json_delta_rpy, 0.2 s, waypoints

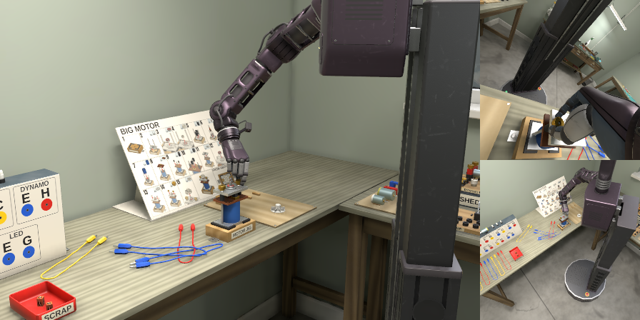R 343 -309 146, 0 -1 -100, -56 83 -1, 7, tips 13 26 104, 13 52 105, 6 38 53, -8 35 48, -18 34 43. Base. Camera 84 1118 599, 17 -95 -26, -98 -18 0

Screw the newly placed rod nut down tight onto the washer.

{"arm": {"position": {"x": 0.9, "y": 0.0, "z": -0.5}, "rotation": {"roll": 0.1, "pitch": 0.0, "yaw": -32.0}, "grip": 0.00, "thumb": {"thumb_x": 1.6, "thumb_y": 11.8, "thumb_z": -3.7}, "index": {"index_x": 1.8, "index_y": -10.6, "index_z": -3.4}, "middle": {"middle_x": 0.0, "middle_y": 0.2, "middle_z": -0.2}, "ring": {"ring_x": -0.1, "ring_y": -0.6, "ring_z": 0.6}, "little": {"little_x": 0.2, "little_y": 0.2, "little_z": -0.3}}, "base": {"forward": 0.2, "left": 0.1, "turn_left": 0.0}}
